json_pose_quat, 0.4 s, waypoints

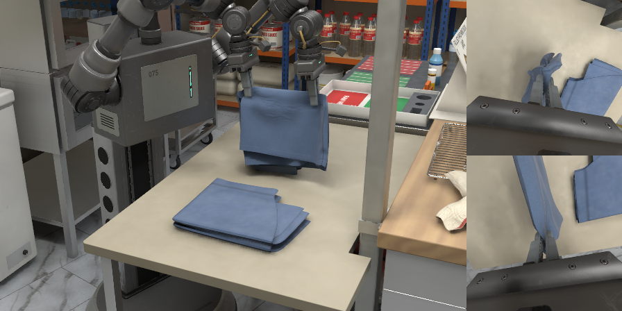R 351 115 1072, 16 7 -98, 36 -93 0, 7. L 537 187 1071, 13 5 -99, 36 -93 0, 7. Base. Camera 1573 -1138 1628, -66 64 -40, 70 71 -1
{"right": {"position": [0.351, 0.115, 1.072], "rotation": [0.017, -0.979, -0.181, -0.086], "gripper": 0.007}, "left": {"position": [0.537, 0.187, 1.071], "rotation": [0.014, -0.980, -0.184, -0.071], "gripper": 0.007}, "base": [0.000, 0.000, 0.000]}

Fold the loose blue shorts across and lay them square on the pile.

{"right": {"position": [0.367, 0.072, 1.035], "rotation": [0.017, -0.979, -0.182, -0.085], "gripper": 0.005}, "left": {"position": [0.553, 0.144, 1.035], "rotation": [0.014, -0.980, -0.185, -0.072], "gripper": 0.005}}
